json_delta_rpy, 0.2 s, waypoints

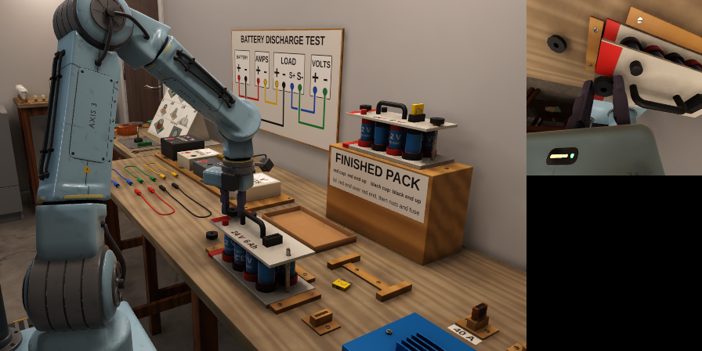R 423 161 103, 0 0 -100, 50 -87 0, 27. Camera -21 -648 467, 51 81 -29, 85 -53 0

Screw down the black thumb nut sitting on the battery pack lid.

{"arm": {"position": {"x": -4.6, "y": -5.0, "z": -0.1}, "rotation": {"roll": -0.1, "pitch": 0.0, "yaw": -20.3}, "grip": 0.50}}
